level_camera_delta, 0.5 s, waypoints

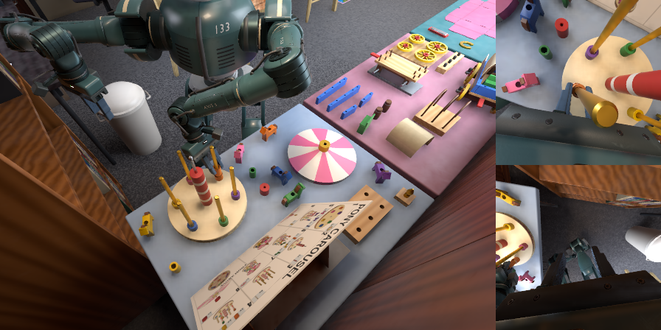R -437 502 531, 0 100 0, -87 0 49, 49. L -122 661 438, 33 90 -28, -64 -1 -77, 22. Base. Camera 750, -3 83 56, 100 3 0

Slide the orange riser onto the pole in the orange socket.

R500499500 L500508500500500500478 B500500500
